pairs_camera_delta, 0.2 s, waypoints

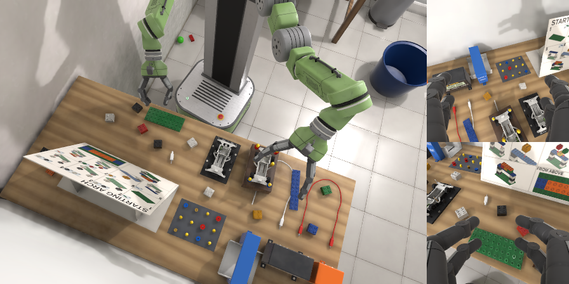R -211 -153 1047, 0 93 37, -100 1 -3, 50, tips 18 -33 146, 18 33 147, -18 33 147, -18 -33 147. L 181 86 752, -50 72 48, -75 -64 19, 126, tips 18 74 147, 18 -74 147, -18 -74 147, -18 74 147. Base. Camera 1088, 5 -34 -94

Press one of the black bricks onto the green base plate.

R: position x=-7 y=-6 z=+10 rotation rx=+3.0 ry=-1.3 rz=+0.6 grip=+1 thumb thumb_x=+0 thumb_y=-1 thumb_z=+0 index index_x=+0 index_y=+0 index_z=+0 middle middle_x=+0 middle_y=+0 middle_z=+0 ring ring_x=+0 ring_y=+0 ring_z=+0 | L: position x=+0 y=+0 z=+0 index index_x=+0 index_y=+0 index_z=+0 middle middle_x=+0 middle_y=+0 middle_z=+0 ring ring_x=+0 ring_y=+0 ring_z=+0
